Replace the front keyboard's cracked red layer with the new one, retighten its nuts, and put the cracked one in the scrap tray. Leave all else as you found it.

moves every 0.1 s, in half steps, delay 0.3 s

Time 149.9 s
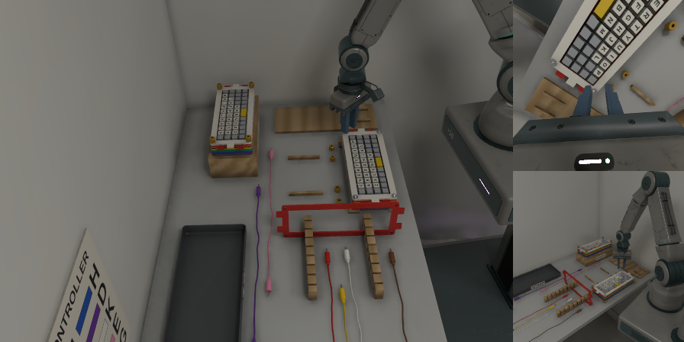C543 R547728528500600500421500439022e590593521

R516524515500532500500
R505518505
R502506502502502498500
hold
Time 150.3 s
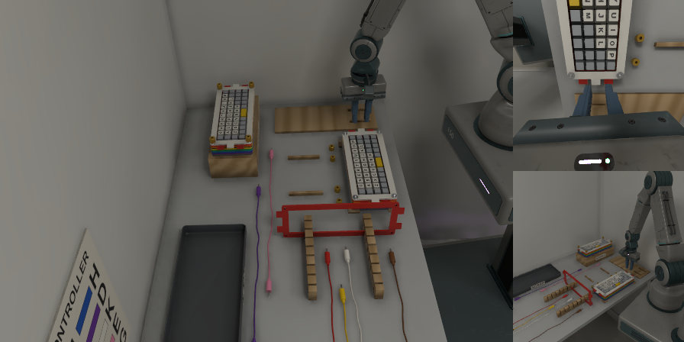C543 R555730536500600499400500499022e591592522

hold
R498510500
R500520500498498502500
R500524500
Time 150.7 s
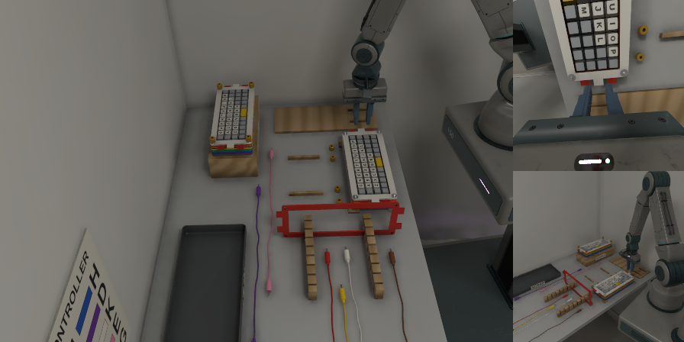C543 R556731536500600500400500502022e590593522

R500520500
R500516500
R500514500
R500508500
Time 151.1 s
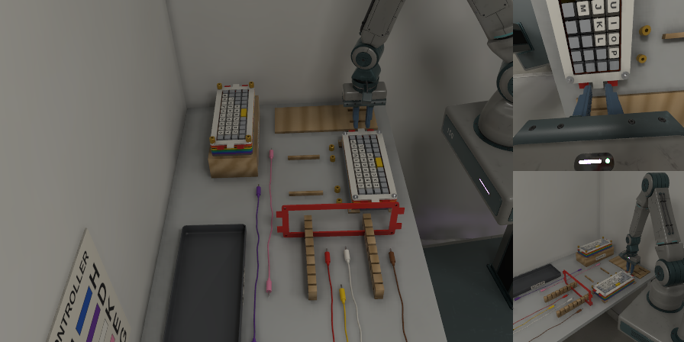C543 R556735537500600499400500501022e588595524

hold
hold
R500500500500500500478
hold
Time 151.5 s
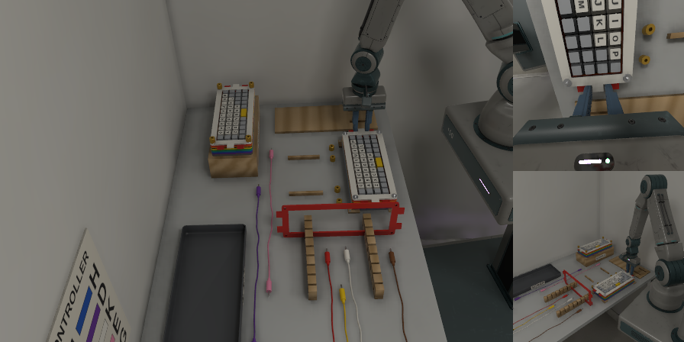C543 R556738536500600499400500501022e585597525

hold
hold
hold
hold
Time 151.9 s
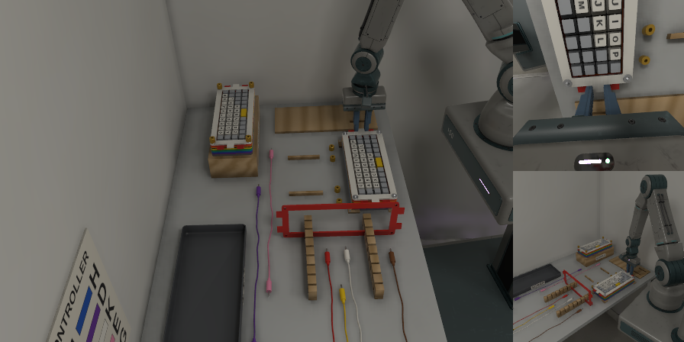C543 R556738536500600499400500501017e585597525

R500492500
R500484500
R500480500
R500482500
R500488500
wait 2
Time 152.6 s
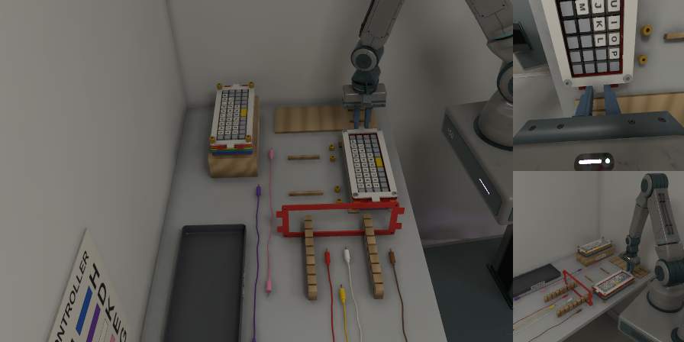C543 R556735536500600500400500501017e588595523

hold
R486500500
R470500499
R451500501
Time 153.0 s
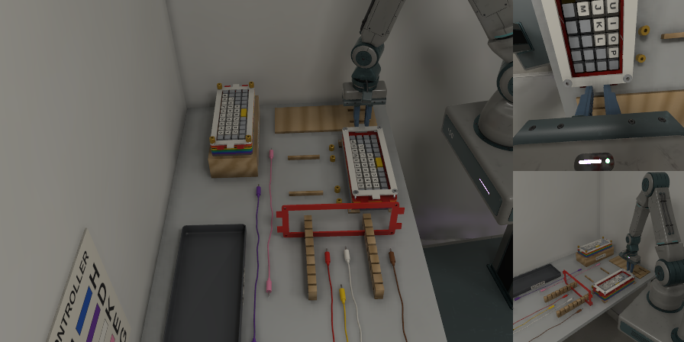C543 R556734536500600499400500501017e588594523

R437498503
R425498503
R417498502
R415498501
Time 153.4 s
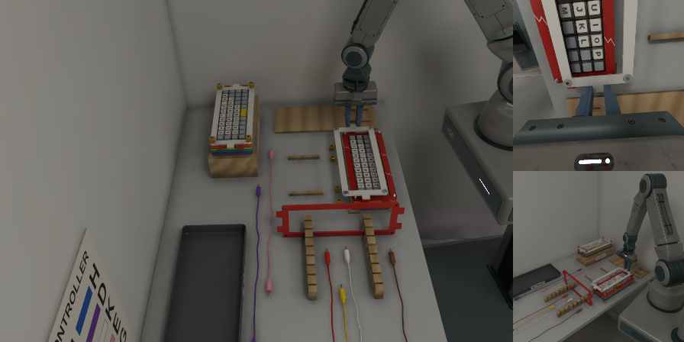C543 R546733537500600499400500501017e584597522

R415498501e464530499
R415502501e464534501
R419508502e462538500
R441526501e463540503
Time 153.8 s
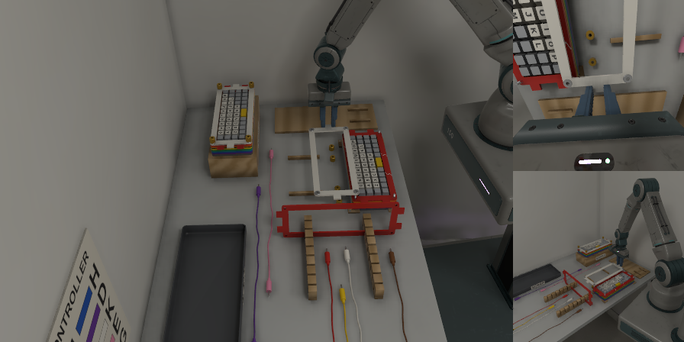C543 R528733537500600499400500501017e577603521

R468542499502500500500e467540507
R488542500e475532506
R496532501
R500522500
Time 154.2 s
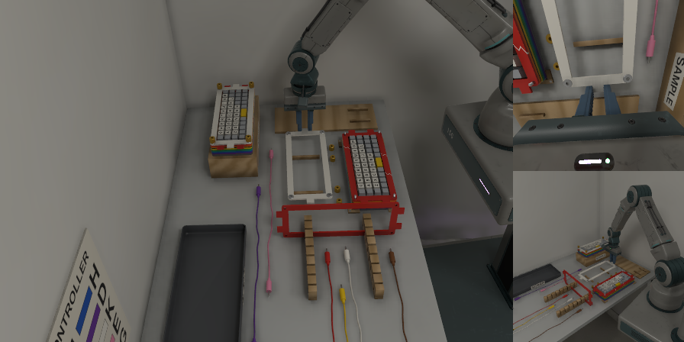C543 R515738537500600500400500501017e568611522

R500516500
R500510500
hold
R502500500
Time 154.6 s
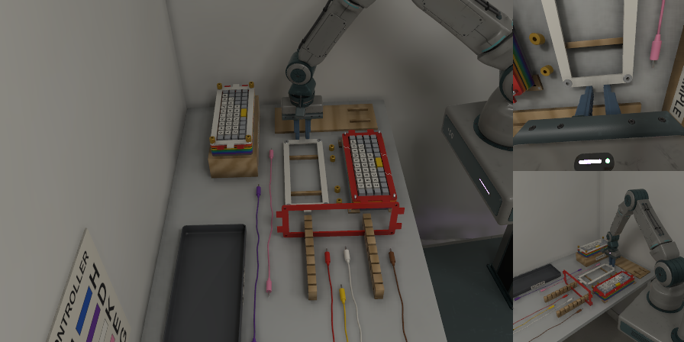C543 R515744537500600500400500501017e566615522

hold
hold
hold
R500500500500500500511
